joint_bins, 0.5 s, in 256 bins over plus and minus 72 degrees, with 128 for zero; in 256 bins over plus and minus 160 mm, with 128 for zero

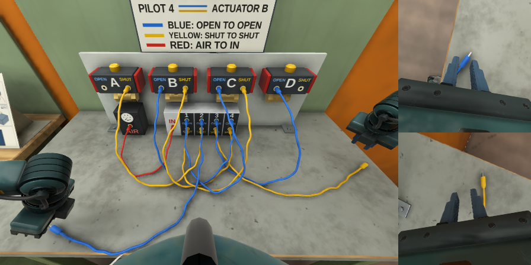R joints 99 77 -108 95 -119 72 -101, 488 -538 106, 30 -40 -86, -81 -59 0, 23. L joints 105 73 -128 141 -113 102 -22, 259 371 66, -8 51 -86, 100 1 -8, 23. Torso joints 356. Base. Head 0 42. Camera 113 0 491, 74 0 -67, 0 -100 0

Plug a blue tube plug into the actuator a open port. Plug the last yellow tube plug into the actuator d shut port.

120 131 126 118 127 117 130 54 128 128 128 128 128 128 128 53 128 128 128 128 128 128
